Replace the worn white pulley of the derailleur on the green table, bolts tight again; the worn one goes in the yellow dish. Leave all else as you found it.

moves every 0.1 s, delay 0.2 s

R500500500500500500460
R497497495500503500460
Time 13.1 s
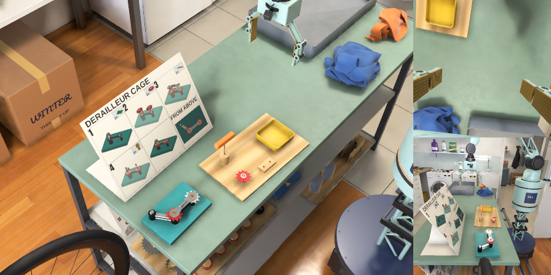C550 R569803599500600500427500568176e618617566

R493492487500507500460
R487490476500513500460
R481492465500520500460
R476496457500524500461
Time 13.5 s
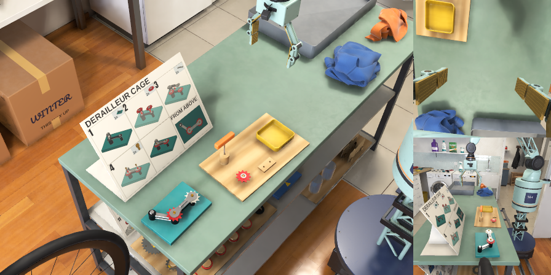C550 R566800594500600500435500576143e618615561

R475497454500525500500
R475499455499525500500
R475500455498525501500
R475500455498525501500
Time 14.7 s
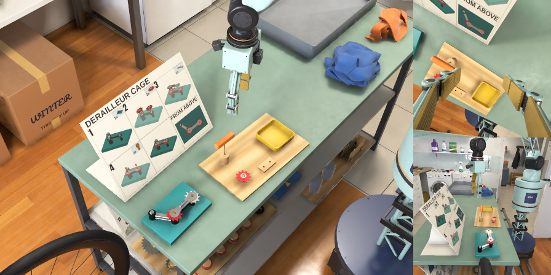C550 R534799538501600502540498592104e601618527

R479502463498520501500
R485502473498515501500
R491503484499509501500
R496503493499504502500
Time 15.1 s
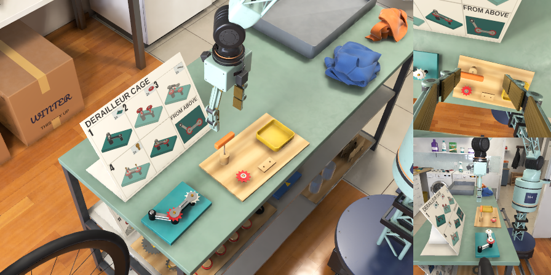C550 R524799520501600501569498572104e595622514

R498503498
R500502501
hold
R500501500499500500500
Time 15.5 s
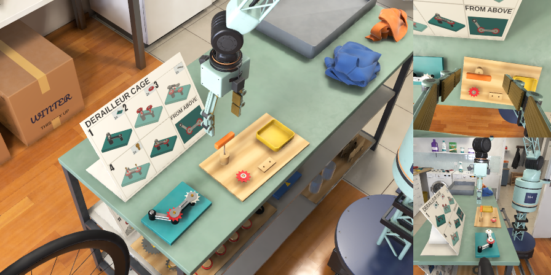C550 R522801518500600501572499569104e594622513

R500500500
hold
R501505498
R502513494499500499500
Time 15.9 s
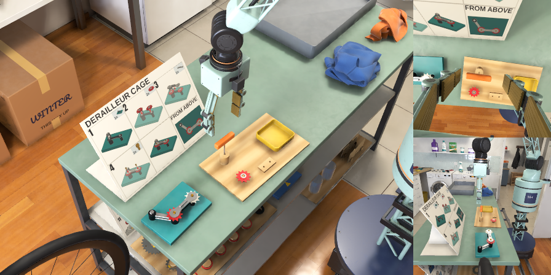C550 R523801518500600500572500569104e594622514

R503522490498500499500
R503526489498500499500
R503527491498500499500
R502526495
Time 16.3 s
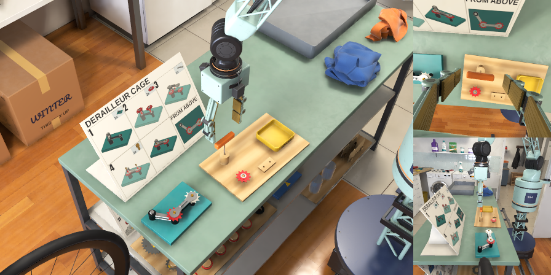C550 R523808515501600498572500569104e591625513

R502519499
R501511499
R500505500
R500502500
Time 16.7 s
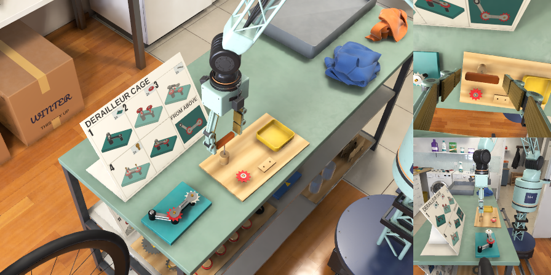C550 R524817513502600497572500569104e584632513

hold
R500499500500500500460
R500500500500500500460
R500500500500500500460
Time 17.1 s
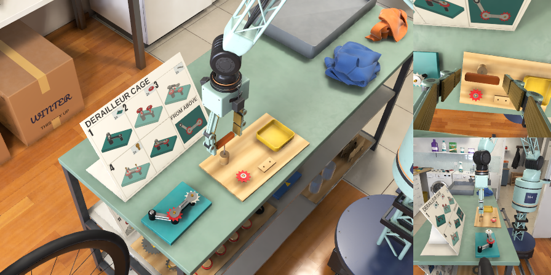C550 R524818513502600497572501569104e584633513

R500500500500500500467
hold
hold
hold
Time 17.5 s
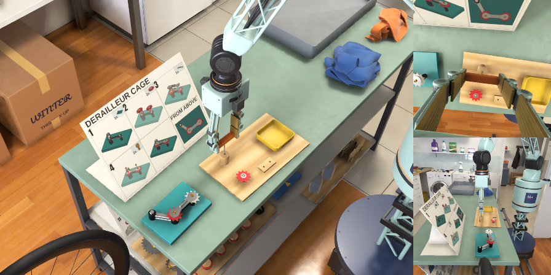C550 R524818513502600497572501569078e584633513

hold
R501496499501500501500
R501491498502500502500
R501483498503500502500
R500476498
R497465494501502500500
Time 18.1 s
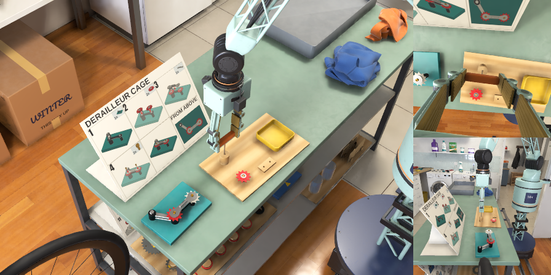C550 R525814512500600499572501569078e587629511

R493458488500505500500
R484462476500511500500
R477474466500516499500
R471486458500519499500
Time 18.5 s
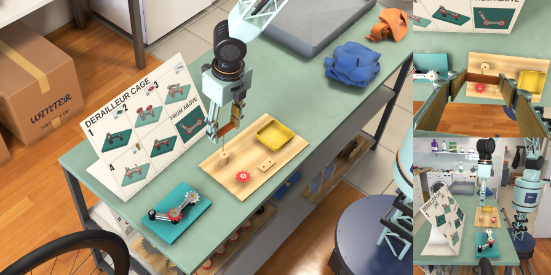C550 R521798507499600500578501562078e595621507

R470492455499520500500
R470497455499520501500
R470500455499520501500
R470501454499521502500
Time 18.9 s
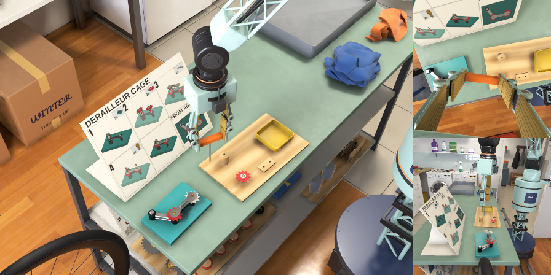C550 R510794491501600501592498540078e592624499

R470502455499521502500
R471502455498520502500
R471503456498520502500
R473505459499518502500
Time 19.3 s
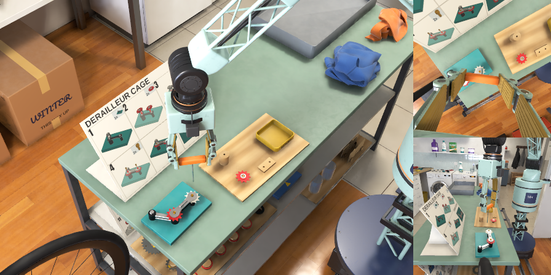C550 R496794469501600501600499506078e584634485

R477507466499515502500
R485508477499510502500
R493508489498505502500
R497507496498502501500
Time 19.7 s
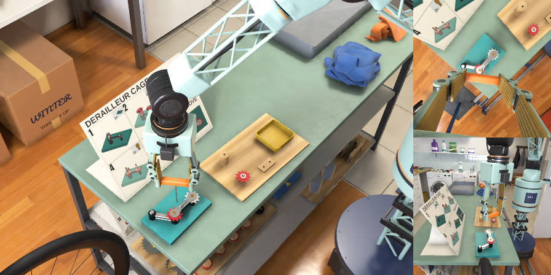C550 R486796455501600502599499484078e579642478

R499505500
hold
hold
hold
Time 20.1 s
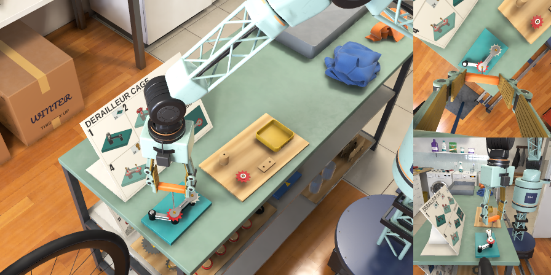C550 R485799454500600500598500481078e578644476

hold
R500507500
R500513500501500500500
R500514500
R500509500
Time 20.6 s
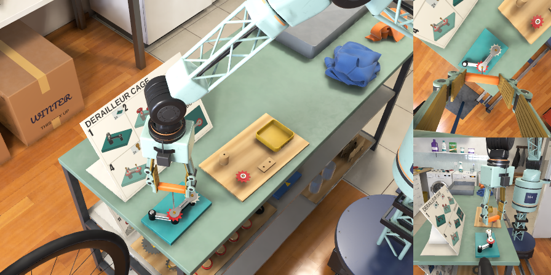C550 R485799454500600500598500481078e577645476

R500504500
R500503500
R500502500
hold
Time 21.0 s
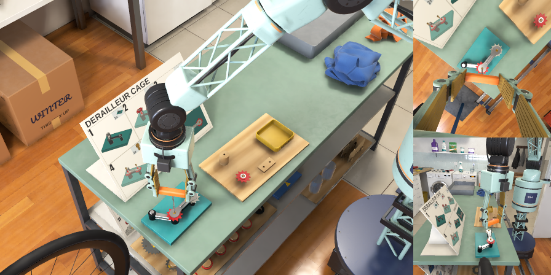C550 R485804454500600501598500481078e576647476

R500501500
hold
R500501500500497500500
R500501500500483500500
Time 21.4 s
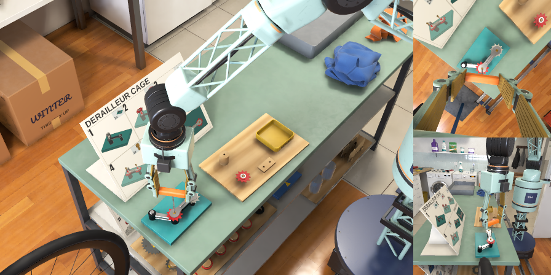C550 R485804454500600501598500481078e576647476

R500501500500467500500
R500501500500460500500
R499501500500460500500
R499501500500460500500
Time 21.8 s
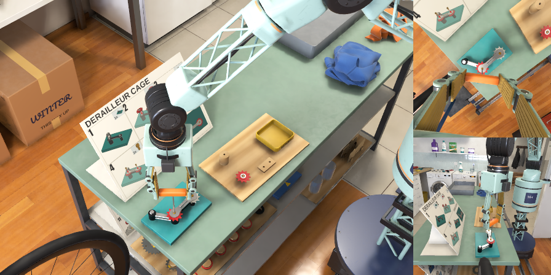C550 R485804454500600500599500515078e576647476

R499501500501459500500
R499501500501459500500
R500501500500459501500
R500501500500459501500
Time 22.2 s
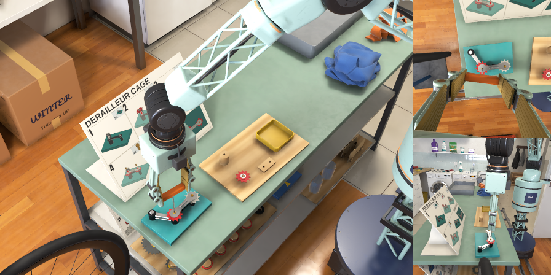C550 R485804454501600501572499570078e575648475

R499501499500460500500
R498501499501460500500
R499501500500459500500
R500501500499459501500
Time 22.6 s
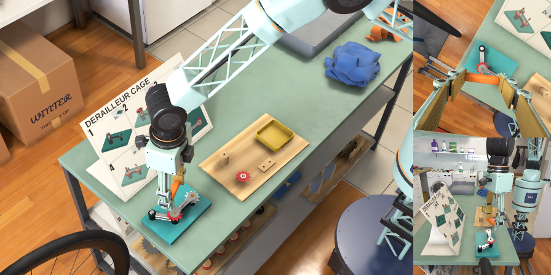C550 R485804454501600501525499597078e575648475

R500501499499460501500
R499501499500460500500
R499501499500459500500
R499501499499464500500
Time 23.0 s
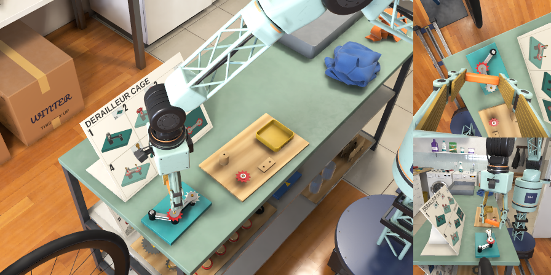C550 R485804454501600501464499593078e575648475

R500501499499480501500
hold
hold
hold
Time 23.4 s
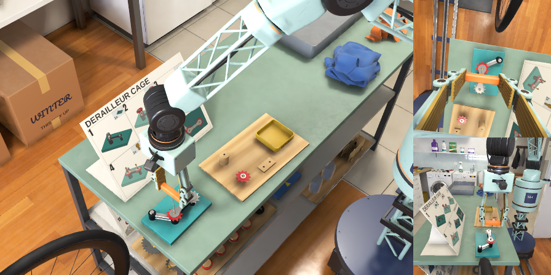C550 R485804454501600502424499565078e576648475

R500493501499506500500
R502486502499513501500
R504484505499523501500
R506490507500531500500
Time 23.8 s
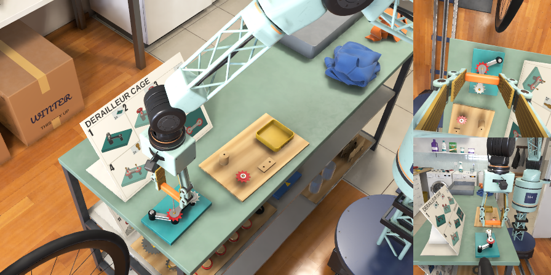C550 R485803454501600501428500570078e577646476

R506497508500535499500
R506497508500536500500
R506498508500536500500
R507500508500536499500
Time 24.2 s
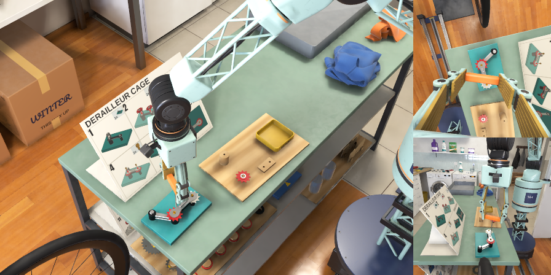C550 R488799456500600501462500592078e579643477

R506501508500536499500
R506500507500536500500
R507499507501536500500
R507499507501536500500
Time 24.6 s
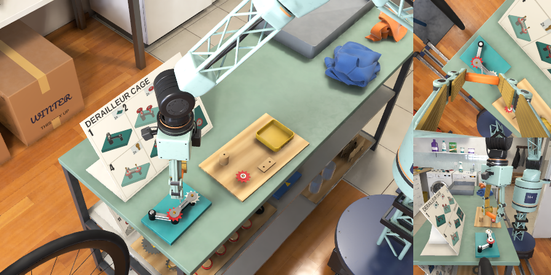C550 R491799460500600500524500597078e580640480

R506500508500536500500
R507500508500536500500
R507500508500537500500
R506500508500537499500
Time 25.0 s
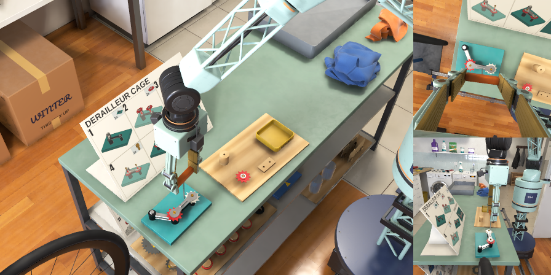C550 R494798463500600500572500570078e582637482

R506501508500536499500
R506502508500535500500
R506502507500533500500
R505503506500528500500
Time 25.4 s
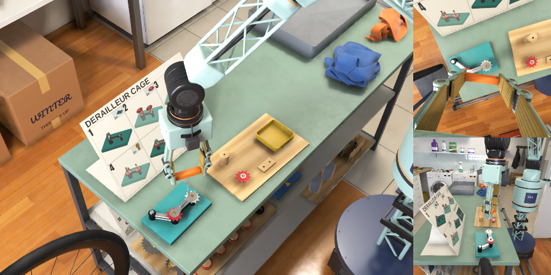C550 R496799466500600500596500527078e583636483

R503505503500519500500
R502506501501511500500
R501505501
R500504500500501500500
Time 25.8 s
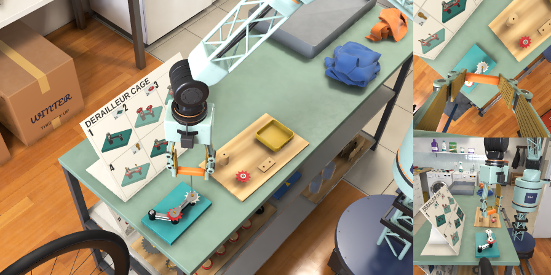C550 R498801469500600500599500484078e583636485

hold
hold
hold
R501500500
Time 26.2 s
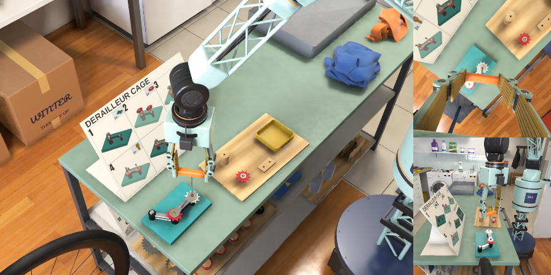C550 R498802469500600500598500481078e582636485

hold
R501501500500500501500
R501502500
R501503500
R500504500
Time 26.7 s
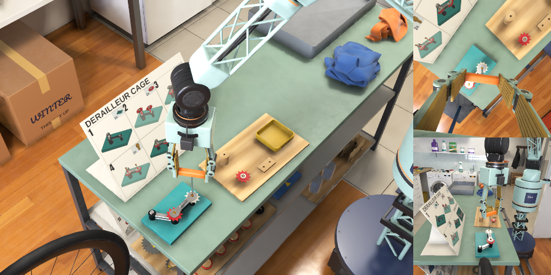C550 R499802469499600500598501482078e583636485

R500504500
R500503500
R500502500
hold
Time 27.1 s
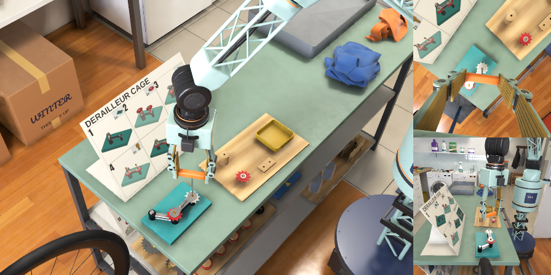C550 R499804469499600500598501481078e582636484

hold
hold
R501500499500483500500
R500500499500466500500
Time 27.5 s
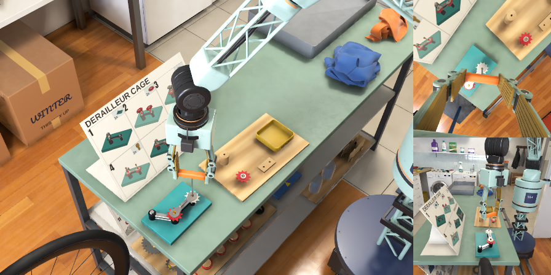C550 R499804469499600500598501482078e582637484

R500500499500460500500
R500500500500460499500
R500500500500460499500
R501500500500460500500
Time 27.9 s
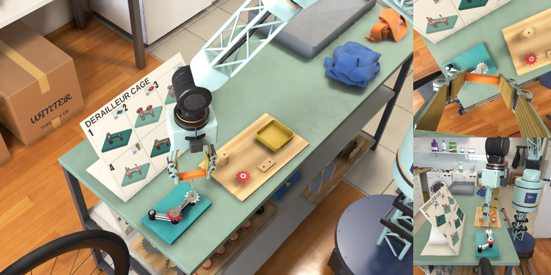C550 R499804469499600501593501537078e582637484

R501500500500460500500
R500500499500460500500
R499500499500460499500
R500500499500460499500
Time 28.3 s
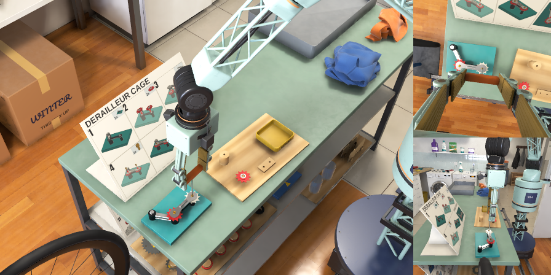C550 R499804469499600500554500584078e582636484

R501500500500460500500
R501500500499461501500
R500500500499461500500
R499500500500460499500
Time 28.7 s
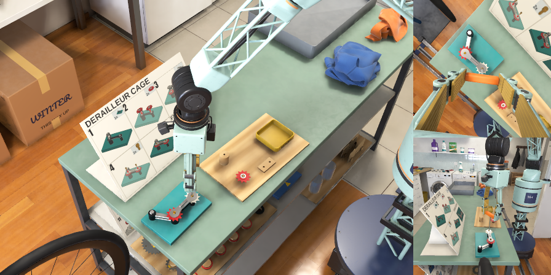C550 R499804469499600501503499600078e582637484

R500500499501460499500
R501500499500460500500
R501500500499460501500
R500500500499460500500
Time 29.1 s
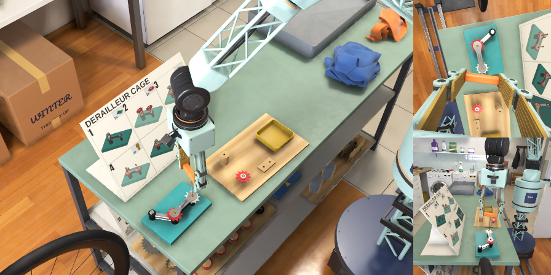C550 R499804469499600501438498579078e582637484

R500500500500460499500
R500500500500460499500
R500500500500460500500
R500500500500460500500
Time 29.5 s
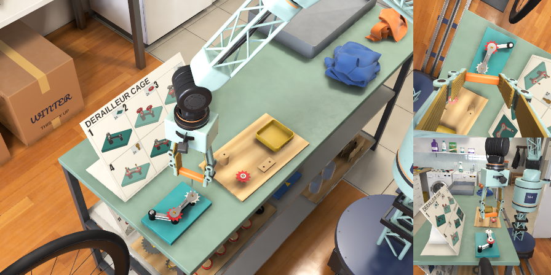C550 R499804469499600501407499536078e582637484

R500500499500460500500
R500500500500460499500
R500500500500460500500
R500500500500461500500
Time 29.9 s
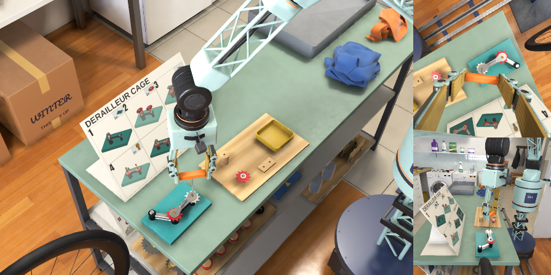C550 R499804469499600501406500467078e582637484

R500500500500461500500
R500500500500460499500
R500500500500460500500
R501500500500460500500
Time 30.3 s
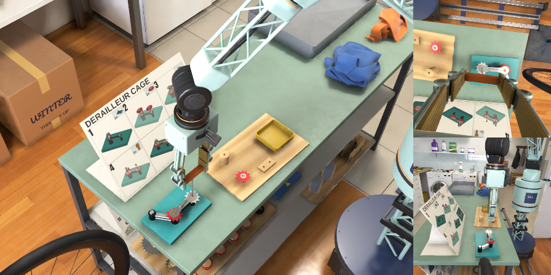C550 R499804469499600501435500424078e582637484

R500500499500461500500
R500500499500474499500
hold
R500500500499499500500
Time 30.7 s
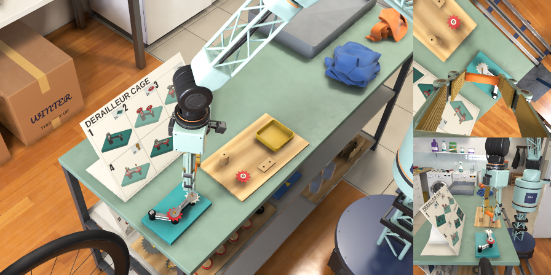C550 R499804469499600501491501400078e582637484

hold
hold
R501493502500506499500
R504486504500513500500
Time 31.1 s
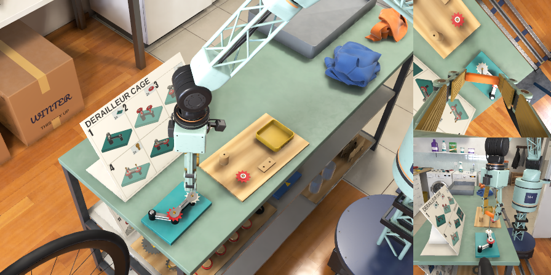C550 R499804469499600500492500400078e582637485

R507485510500524500500
R507490513500533500500
R507496515500536500500
R509498515500537499500
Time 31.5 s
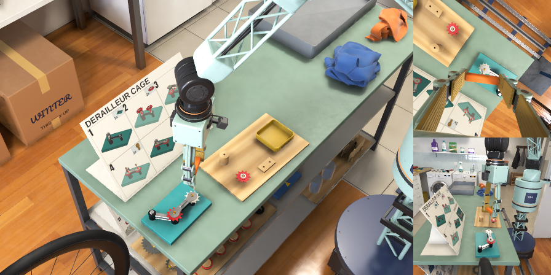C550 R501799472499600500465500406078e585633486

R509499515500537499500
R509499515500537499500
R509500514500537500500
R508500514500538500500
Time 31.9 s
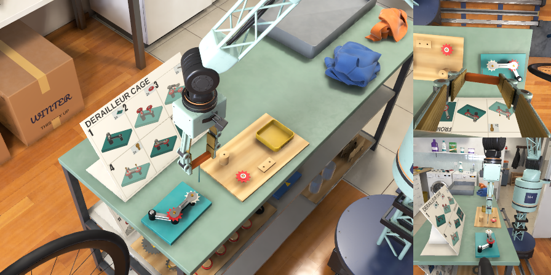C550 R505798479499600500416499446078e588630491

R509500515501538499500
R509500515501537499500
R509499514500537499500
R508500515500537500500
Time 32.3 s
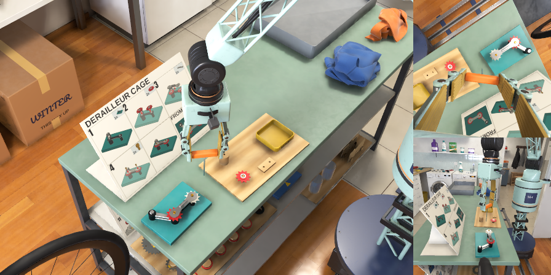C550 R509798486499600500400499501078e589627495

R508500515500538500500
R509500514500537499500
R509500515501537499500
R508500515501538499500
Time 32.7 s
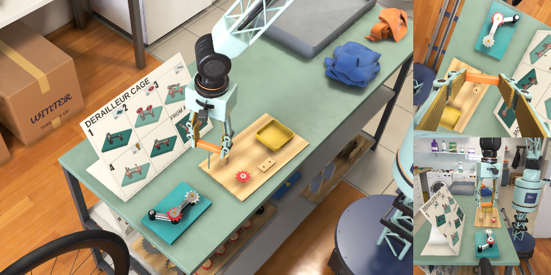C550 R513798492499600500417500556078e591625498

R509500515500538499500
R509499515500537500500
R508499514500537500500
R509500514501537499500
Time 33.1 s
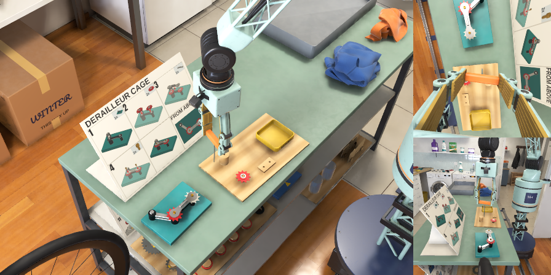C550 R517798499499600500461500592078e593623502

R509501515501537499500
R509501515501538499500
R509502515500538500500
R508505514500537500500
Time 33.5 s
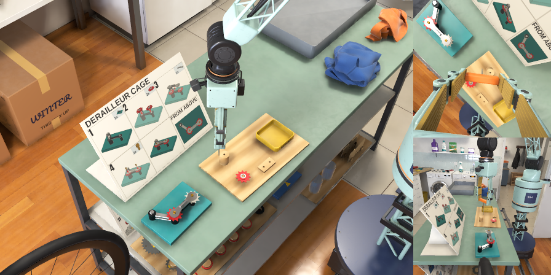C550 R521798505500600500518500598078e594622506

R508507513500534500500
R507510511501530499500
R505512508501520499500
R502513504501509500500
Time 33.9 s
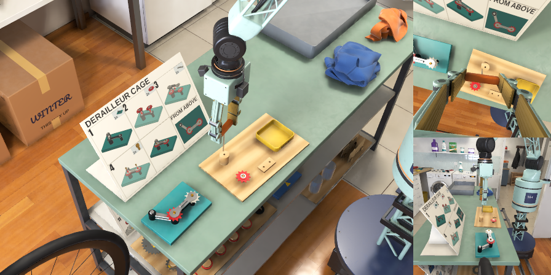C550 R524801510500600500561500579078e595622509

R500509502500503500500
R500505500
hold
R500500500500500501500
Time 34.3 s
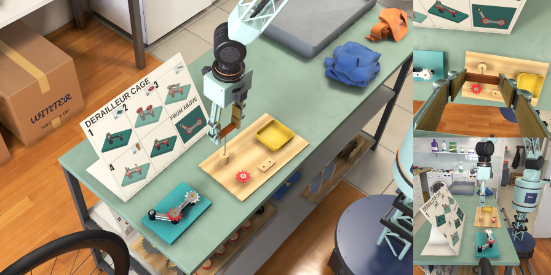C550 R525806512501600500572499570078e592624510

hold
hold
R500501500
hold
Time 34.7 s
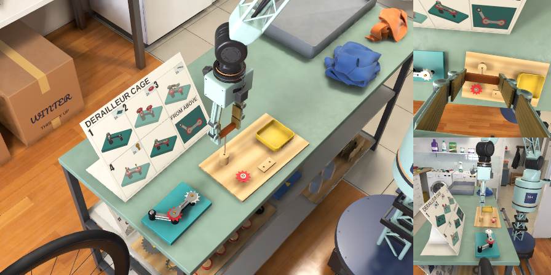C550 R525806512500600500572500570078e592624510

R500501500
R500501500501500501500
R500502500
R500503500
